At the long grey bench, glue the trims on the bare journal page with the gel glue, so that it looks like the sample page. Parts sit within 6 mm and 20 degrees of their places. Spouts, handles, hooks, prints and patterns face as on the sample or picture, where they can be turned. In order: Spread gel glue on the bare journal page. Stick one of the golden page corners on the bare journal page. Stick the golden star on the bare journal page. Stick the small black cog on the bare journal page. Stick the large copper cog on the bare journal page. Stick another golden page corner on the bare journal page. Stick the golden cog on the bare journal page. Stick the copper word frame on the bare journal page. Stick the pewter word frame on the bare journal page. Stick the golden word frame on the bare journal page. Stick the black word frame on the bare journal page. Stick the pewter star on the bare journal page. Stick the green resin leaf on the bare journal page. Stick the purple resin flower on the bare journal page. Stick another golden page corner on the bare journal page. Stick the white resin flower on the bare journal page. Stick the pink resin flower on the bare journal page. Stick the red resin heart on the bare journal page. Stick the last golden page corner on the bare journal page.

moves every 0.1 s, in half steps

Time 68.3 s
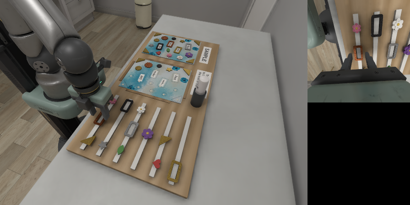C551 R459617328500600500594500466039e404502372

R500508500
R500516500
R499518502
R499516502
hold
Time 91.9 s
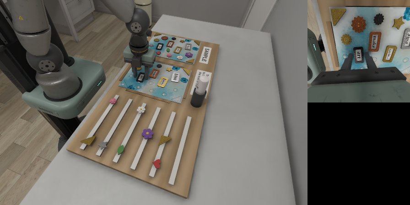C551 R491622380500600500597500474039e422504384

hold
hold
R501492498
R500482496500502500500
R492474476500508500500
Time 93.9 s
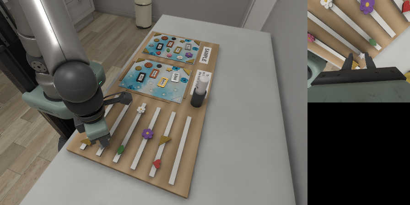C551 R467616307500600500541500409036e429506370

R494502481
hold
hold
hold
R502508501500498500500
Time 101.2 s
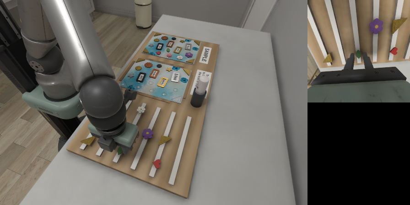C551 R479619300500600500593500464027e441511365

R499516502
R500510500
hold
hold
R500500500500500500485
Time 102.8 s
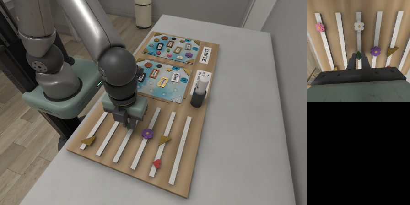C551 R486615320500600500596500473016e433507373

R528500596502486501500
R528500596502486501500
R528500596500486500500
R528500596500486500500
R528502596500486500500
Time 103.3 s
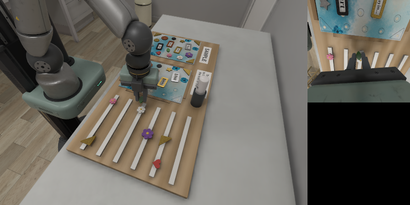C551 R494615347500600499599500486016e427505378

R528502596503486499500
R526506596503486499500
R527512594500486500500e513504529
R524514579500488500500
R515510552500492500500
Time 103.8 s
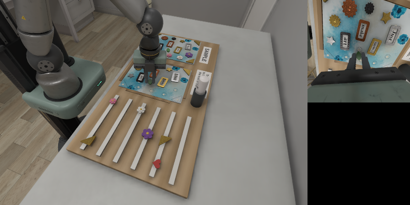C551 R501618371500600500600500499016e429506385

R505506525
R502502510
R502500501500498500500
hold
hold
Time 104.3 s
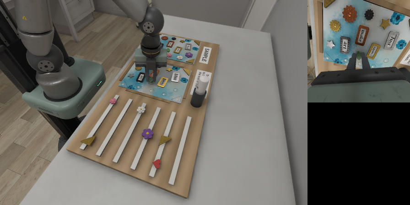C551 R501618373500600500600500500016e429506385

R500510500
R500516500
R501518498
R499514497
R500508500
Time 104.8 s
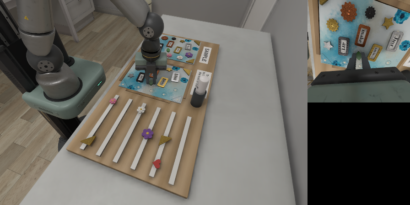C551 R501622372500600500600500500016e432507386

R500502500500498500510
R500502500500498500507
hold
hold
hold
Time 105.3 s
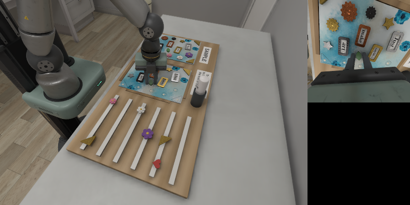C551 R501622372500600500600500501023e432507386

R500492500
R500484496
R500474478500504500500
R500468455500508500521
R498476432500512500500
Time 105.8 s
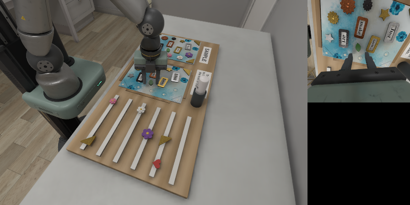C551 R501617367500600500600500498038e429506384

R497488416500516500500
R498496410500516500500
R497500407500516500500
R499502408500516500500
R497500407500516500500e533512487
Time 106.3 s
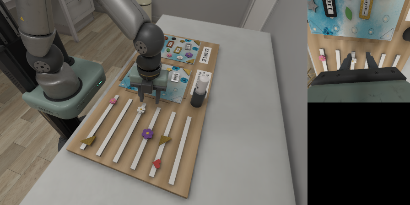C551 R500615340500600500598500481044e434507379

R497500407500516500500
R499502408500516500500
R499504408500516500500
R499506417498514499500
R497506438498510499500
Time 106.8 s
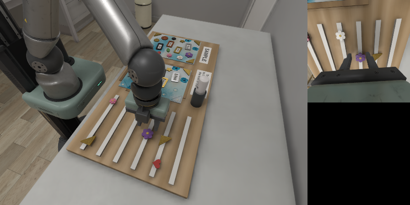C551 R499616316500600500595500467044e444511372

R498504463500506500500
R501502485
hold
hold
hold
R499508502
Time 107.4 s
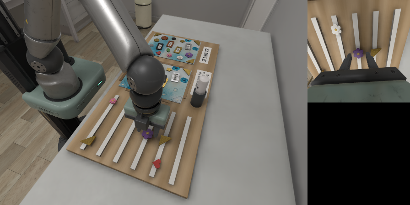C551 R499617313500600500594500466044e446513370

R499516502
R499518502
R499514502
R500508500
R501504498
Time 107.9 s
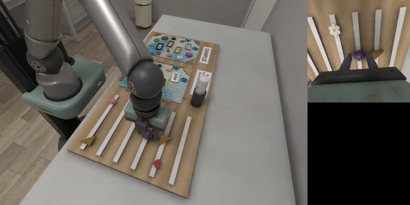C551 R499620313500600500594500466044e447514370

hold
hold
R500500500500500500485
hold
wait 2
R500500500500500500493
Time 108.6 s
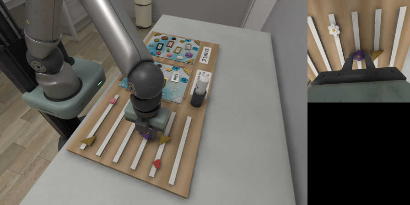C551 R499621313500600500594500466034e448514370

R499494502500500500504
R502486505
R514478522e493494519
R525474544
R537482570
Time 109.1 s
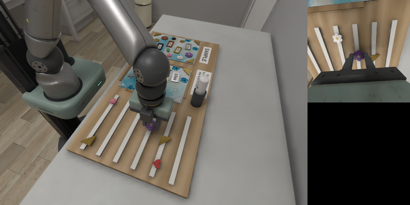C551 R503616320500600500594500466034e446512373

R544492587
R550498594
R550500594
R548502593e512506539
R547504595
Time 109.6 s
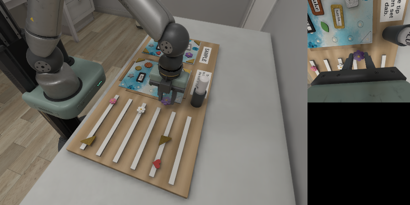C551 R517615346500600500594500466034e447513382

R550510594
R545514585
R533512563
R520508537
R508504515
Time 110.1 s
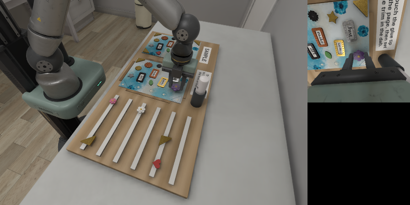C551 R526618363500600500594500466034e451516390

hold
R500500500
R500500500
R500502500
R499508497
R499516497
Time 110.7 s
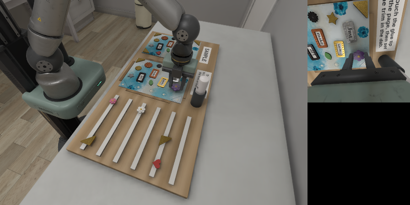C551 R526619363500600500594500466034e452516390

R500516500
R500512500
R500508500
R500504500500500500510
R500502500500500500507
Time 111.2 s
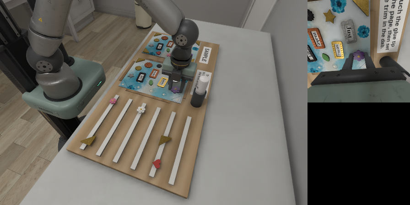C551 R526622363500600500594500466034e453517390

hold
hold
hold
R500490500
R496480498500502500500
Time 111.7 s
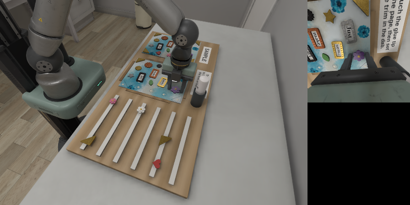C551 R526621363500600500594500466041e452516390

R480468486500506500500
R462460468500512500494e459478493
R440466450500520500500e451474487
R425480440500524500500
R419490433500526500500
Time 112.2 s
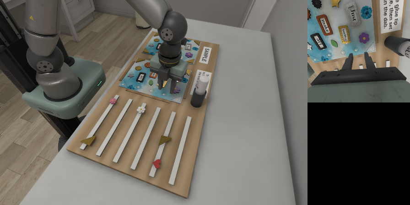C551 R513613353501600500588500453035e441510386

R417498432499526502500
R419500433499526502500
R419500433500526500500
R419500433500526500500
R418500435499526502500
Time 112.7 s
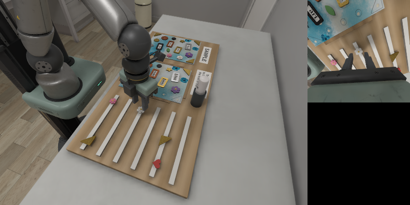C551 R490613334501600500573500432035e428505378

R418500435499526502500
R417500432500526500500
R419502433500526500500
R418506435499526502500
R420514436499524502500e503500490
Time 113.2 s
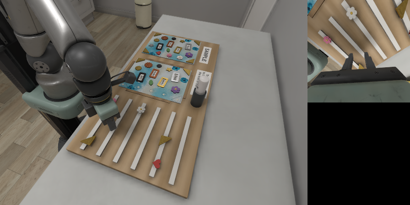C551 R467613316500600500554500416035e419503373

R425518439500524500500e518504491
R449514455500518500500
R469510473499510502500
R486504488
hold
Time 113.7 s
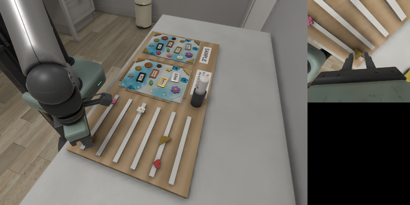C551 R455617306500600500542500409035e423504371

R500500500
hold
R500502500
R500508500500504500500
R498516499500506500500
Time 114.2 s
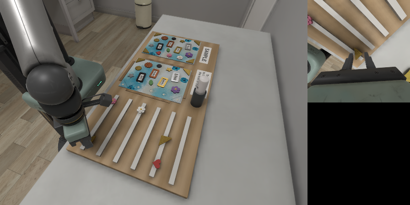C551 R454617306500600500541500409035e423504371

R498518499
R500516500
hold
R500504500
hold
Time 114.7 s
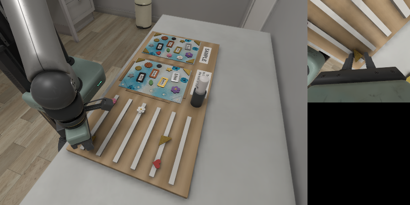C551 R454621306500600500540500408035e427505371

R500500500500500500486
hold
hold
hold
R500496500500500500493
R500490500500500500504
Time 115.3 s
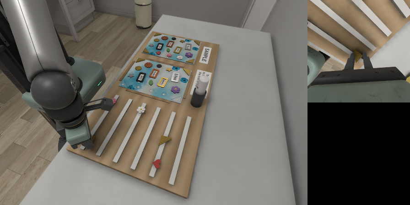C551 R454620306500600500540500408025e426505371

R511482505
R531476518
R551478532
R569488545
R582496552
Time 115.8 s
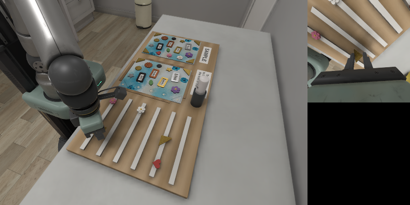C551 R465616312500600500540500408025e424504373

R583498552
R583500552
R583500552501498498500e541512525
R584500551
R583500552
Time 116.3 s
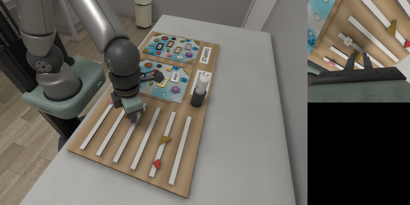C551 R488615327500600500541500409025e434507380

R583500552
R583500552
R583502550500498500500
R584502551
R583506550e550528529
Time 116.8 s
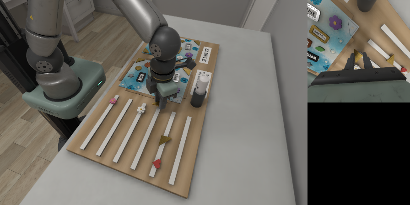C551 R509616339499600500541500409025e447513386

R580512551e552532530
R568514543
R543512526501498498500
R522506513
hold
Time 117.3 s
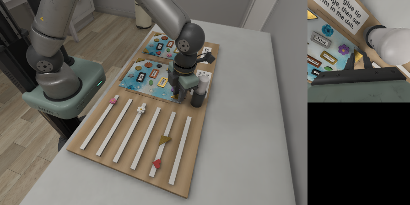C551 R527618350500600500542500409025e457519391

hold
hold
hold
R501508498
R499516497500502500500
R499516497
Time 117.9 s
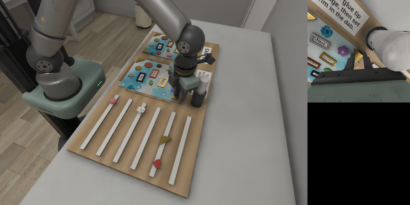C551 R527620350500600500542500409025e458520391

R498512499
R500508500
R500504500500500500510
R500502500500500500507
hold
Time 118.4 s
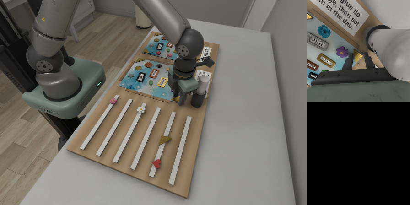C551 R527622350500600500541500409032e458520390

hold
hold
R499492502
R496484500500498500500
R482474491500488500500
R463470484500474500505
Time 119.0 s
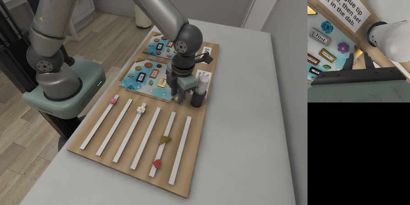C551 R524618349500600500547500412032e456518390

R441476475500460500500
R426488470500450500500
R420496467500446500500
R419498469499446502500
R421504470499448502500e447478481
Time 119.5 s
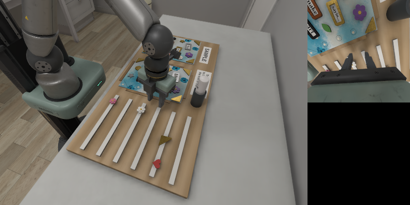C551 R503615341500600500583500444037e440509382

R427506471500450500500
R446506478500464500500
R469504487500480500500
R487502496499490502500
hold
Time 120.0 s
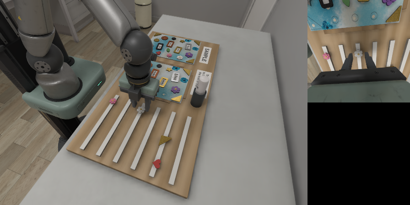C551 R493617337500600500594500466037e431506378

hold
R500508500
R498516499
R497518501
R497516501
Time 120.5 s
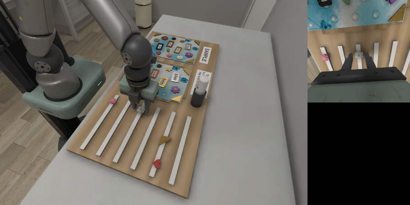C551 R493620337500600500594500466037e433507378

R500510500
hold
hold
R500500500500500500485
hold
hold
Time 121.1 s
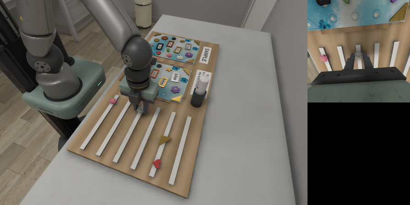C551 R493621337500600500594500466026e434507378

hold
hold
R500494500500500500493
R503486504500500500504
R517478515
R533476532
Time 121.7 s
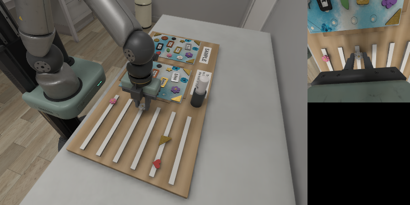C551 R495617339500600500594500466026e433507379

R551484550
R562496560
R566508564
R563514562e543518530
R547512545e534516526
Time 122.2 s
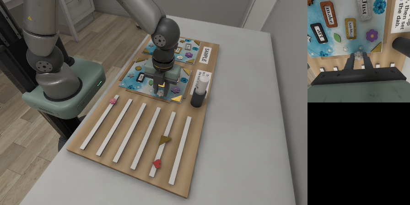C551 R510617354499600500594500466026e441510385

R527508527
R511504510
R503502504
hold
hold
R498508499500498500500
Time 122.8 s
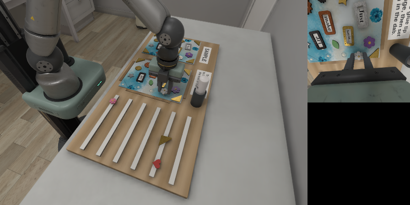C551 R514619357500600500594500466026e444511387

R498516499500496500500
R500518500500496500500
R501514498
R501508498
R500504500500500500510
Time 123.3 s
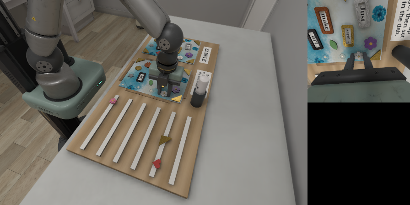C551 R514622357500600500595500468026e445512387

R500502500500500500507
hold
hold
R499500502
R499492502
R496480500
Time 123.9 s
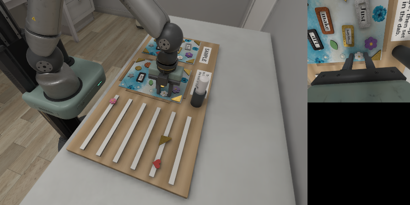C551 R514621357500600500595500468033e445512387

R480466495
R459460489
R435468483
R418480482500502500500
R412490479
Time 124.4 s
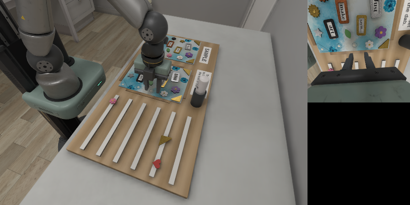C551 R500613354500600500595500467033e429506382

R412498479
R412502479
R410506478500502500500
R412512479
R418518482
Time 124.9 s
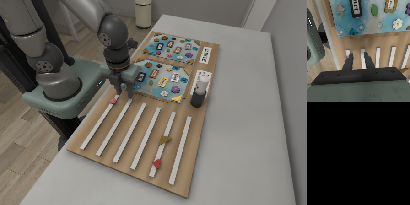C551 R476614348501600500594499466033e407502374

R442516487499502502500
R466510492
R486504497
hold
hold
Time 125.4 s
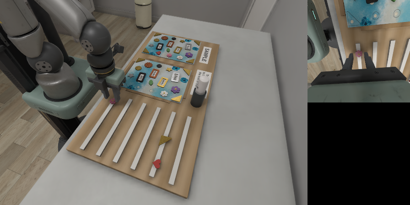C551 R467617346500600500594500465033e400502372

hold
hold
R501508498
R501516498
R500518500
R500514500
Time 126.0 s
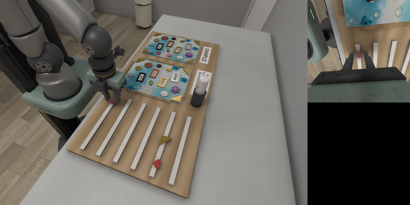C551 R467619346500600500594500465033e403502373

R500508500
R500504500
hold
hold
R498500499500500500485
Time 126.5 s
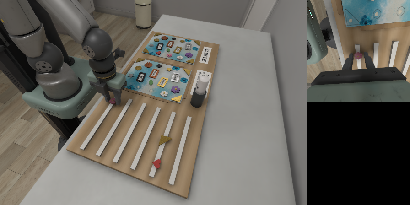C551 R467621346500600500594500465033e404502373

hold
hold
hold
hold
R502494501500500500493
R505486503500500500504
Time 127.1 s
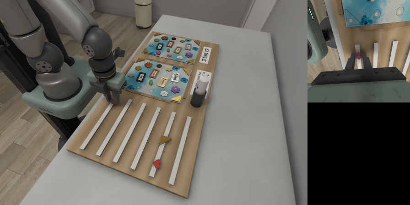C551 R467620346500600500594500465023e404502373

R520478510
R540474518
R560482527
R576494535
R582500536
